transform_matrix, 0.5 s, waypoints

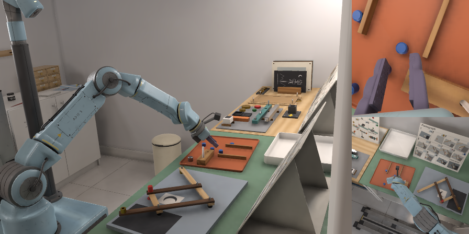R 422 622 54, 56 36 -75, 54 -84 -1, 28. Base. Camera 883 -579 559, -44 85 -28, 89 44 -7
matrix: 0.632 0.537 0.559 0.422 0.396 -0.843 0.363 0.622 0.666 -0.008 -0.746 0.054; gripper: 0.028
base: 0.000 0.000 0.000

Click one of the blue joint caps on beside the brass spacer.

matrix: 0.632 0.531 0.564 0.438 0.385 -0.847 0.366 0.639 0.673 -0.014 -0.740 0.021
